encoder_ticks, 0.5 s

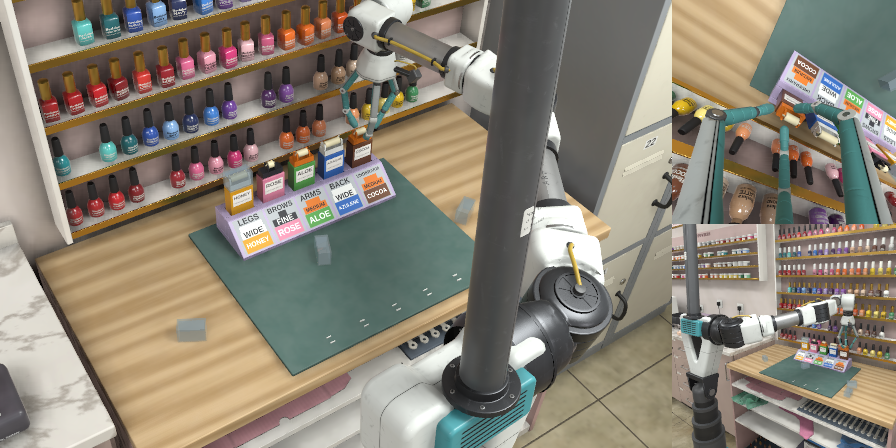R joints 107 41 -103 55 100 -85 -74, 756 -441 153, 10 2 -99, 4 100 2, 35, tips 0 -24 200, 20 12 200, -20 12 199. Torso joints 289. Base. Camera -329 477 1192, 58 -45 -68, -59 -81 4
3267,2510,875,2674,3184,1081,1206,35,0,-24,200,20,12,200,-20,12,199,289,0,0,2048

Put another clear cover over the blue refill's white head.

3320,2626,856,2834,3183,1062,1411,52,0,-32,200,28,16,200,-28,16,200,292,0,0,2048
